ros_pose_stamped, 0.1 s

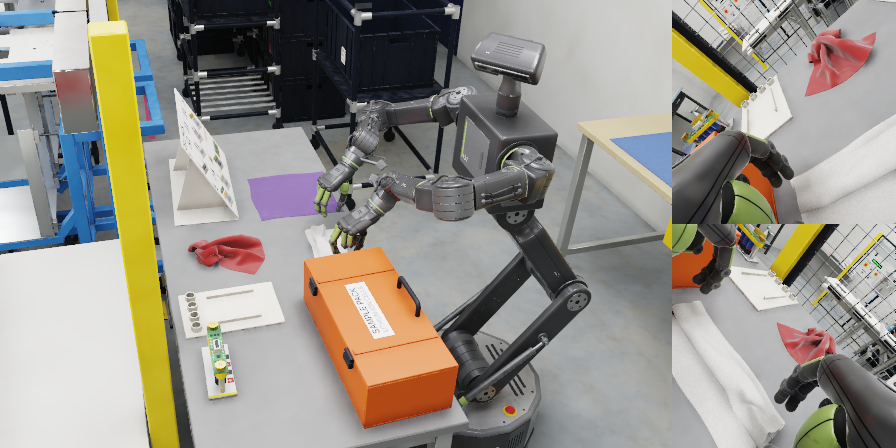R 484 -98 82, 13 6 -99, 90 40 14, 39, tips 15 20 124, 23 74 125, 7 74 125, -10 40 66, -21 39 60. L 489 105 82, 12 8 -99, -99 -9 -12, 39, tips 14 -20 124, 24 -74 125, 6 -74 125, -10 -40 66, -21 -39 60. Base. Camera 965 1687 1257, -22 -80 -55, -97 25 3
right_pose: {position: {x: 0.4835, y: -0.0979, z: 0.0825}, orientation: {x: 0.544, y: 0.836, z: 0.060, w: 0.040}}
right_gripper: {position: 0.0391}
right_thumb: {thumb_x: 0.0149, thumb_y: 0.0199, thumb_z: 0.1243}
right_index: {index_x: 0.0234, index_y: 0.0741, index_z: 0.1251}
right_middle: {middle_x: 0.0067, middle_y: 0.0739, middle_z: 0.1251}
right_ring: {ring_x: -0.0097, ring_y: 0.0404, ring_z: 0.0657}
right_little: {little_x: -0.0215, little_y: 0.0391, little_z: 0.0596}
left_pose: {position: {x: 0.4887, y: 0.1050, z: 0.0816}, orientation: {x: -0.738, y: 0.671, z: -0.018, w: 0.067}}
left_gripper: {position: 0.0391}
left_thumb: {thumb_x: 0.0145, thumb_y: -0.0200, thumb_z: 0.1243}
left_index: {index_x: 0.0237, index_y: -0.0739, index_z: 0.1255}
left_middle: {middle_x: 0.0062, middle_y: -0.0742, middle_z: 0.1251}
left_ring: {ring_x: -0.0102, ring_y: -0.0399, ring_z: 0.0662}
left_little: {little_x: -0.0212, little_y: -0.0386, little_z: 0.0598}
base: {forward: 0.0000, left: 0.0000, turn_left: 0.000}

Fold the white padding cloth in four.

right_pose: {position: {x: 0.4814, y: -0.0991, z: 0.0963}, orientation: {x: 0.541, y: 0.839, z: 0.047, w: 0.035}}
right_gripper: {position: 0.0403}
right_thumb: {thumb_x: 0.0149, thumb_y: 0.0193, thumb_z: 0.1243}
right_index: {index_x: 0.0233, index_y: 0.0736, index_z: 0.1251}
right_middle: {middle_x: 0.0067, middle_y: 0.0749, middle_z: 0.1250}
right_ring: {ring_x: -0.0097, ring_y: 0.0405, ring_z: 0.0650}
right_little: {little_x: -0.0217, little_y: 0.0391, little_z: 0.0593}
left_pose: {position: {x: 0.4862, y: 0.1015, z: 0.0945}, orientation: {x: -0.742, y: 0.668, z: -0.011, w: 0.053}}
left_gripper: {position: 0.0407}
left_thumb: {thumb_x: 0.0145, thumb_y: -0.0184, thumb_z: 0.1243}
left_index: {index_x: 0.0237, index_y: -0.0741, index_z: 0.1254}
left_middle: {middle_x: 0.0061, middle_y: -0.0737, middle_z: 0.1250}
left_ring: {ring_x: -0.0102, ring_y: -0.0399, ring_z: 0.0660}
left_little: {little_x: -0.0209, little_y: -0.0386, little_z: 0.0598}
base: {forward: -0.0001, left: 0.0000, turn_left: 0.000}
